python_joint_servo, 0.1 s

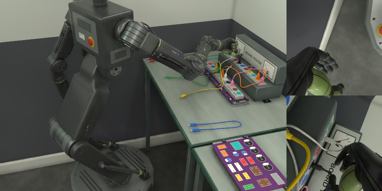R joints 49 24 -50 70 -18 -53 -6, 714 -286 939, 51 -79 -34, 83 55 -2, 12, tips 18 28 107, 17 67 108, 6 43 74, -10 40 66, -22 39 59. L joints -33 11 -1 44 9 -29 37, -161 304 439, -69 -32 -65, -40 -58 71, 36, tips 15 -21 124, 21 -72 126, 4 -73 125, -12 -73 122, -27 -75 109. Torso joints 446. Base. Camera -649 -1121 1668, 52 65 -55, 77 -63 -1
right.servo_j([0.856, 0.421, -0.879, 1.220, -0.307, -0.917, -0.098])
right.gripper.move(0.012)
right.move_thumb(0.018, 0.028, 0.107)
right.move_index(0.017, 0.067, 0.108)
right.move_middle(0.006, 0.043, 0.074)
right.move_ring(-0.010, 0.040, 0.066)
right.move_little(-0.022, 0.039, 0.059)
left.servo_j([-0.583, 0.189, -0.023, 0.769, 0.165, -0.507, 0.652])
left.gripper.move(0.036)
left.move_thumb(0.015, -0.021, 0.124)
left.move_index(0.021, -0.072, 0.126)
left.move_middle(0.004, -0.073, 0.125)
left.move_ring(-0.012, -0.073, 0.122)
left.move_little(-0.027, -0.075, 0.109)
torso.move(0.446)
base.move(0.000, 0.000, 0.000)

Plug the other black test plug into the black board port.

right.servo_j([0.866, 0.451, -0.859, 1.354, -0.121, -1.028, -0.192])
right.move_thumb(0.017, 0.028, 0.106)
right.move_index(0.017, 0.066, 0.107)
right.move_little(-0.021, 0.040, 0.059)
left.servo_j([-0.585, 0.189, -0.023, 0.775, 0.164, -0.509, 0.653])
left.gripper.move(0.037)
left.move_thumb(0.015, -0.021, 0.125)
left.move_little(-0.027, -0.076, 0.110)
